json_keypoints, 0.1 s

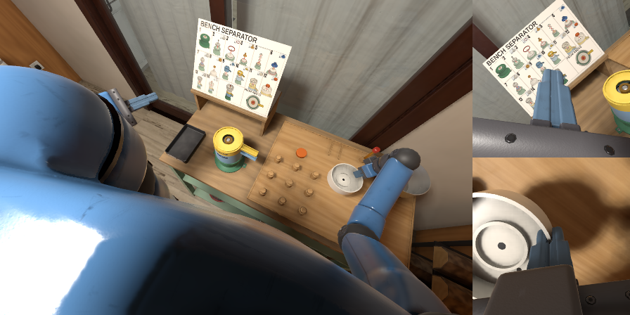R 591 -311 118, 13 11 -99, 70 -71 1, 5. L 323 410 483, 92 -33 -21, -38 -63 -67, 0. Base. Camera 86 28 882, 40 20 -90, 45 -89 0
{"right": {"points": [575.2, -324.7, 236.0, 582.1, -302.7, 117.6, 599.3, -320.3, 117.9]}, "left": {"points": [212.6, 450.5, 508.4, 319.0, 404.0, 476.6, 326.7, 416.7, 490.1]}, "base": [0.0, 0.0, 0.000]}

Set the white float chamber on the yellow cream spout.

{"right": {"points": [567.0, -276.3, 257.7, 574.9, -255.2, 139.4, 588.9, -269.5, 139.5]}, "left": {"points": [212.5, 450.6, 508.3, 318.9, 404.1, 476.5, 326.6, 416.9, 490.1]}, "base": [0.0, 0.1, 0.000]}
